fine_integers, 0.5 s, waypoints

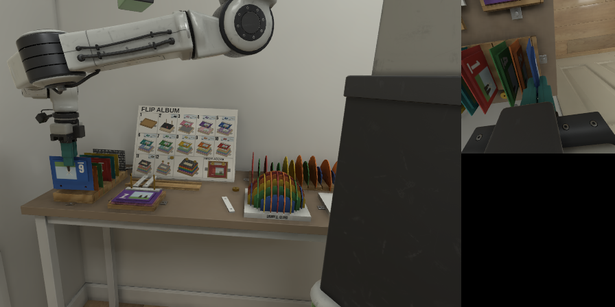R 761 339 108, -2 1 -100, -86 51 2, 7. Base. Camera -217 330 372, 84 -49 -25, -49 -87 4
76096,33872,10767,15519,-27181,-342,691,0,0,0

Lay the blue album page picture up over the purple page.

71808,33064,13149,23700,-20549,-214,14,-4,0,0
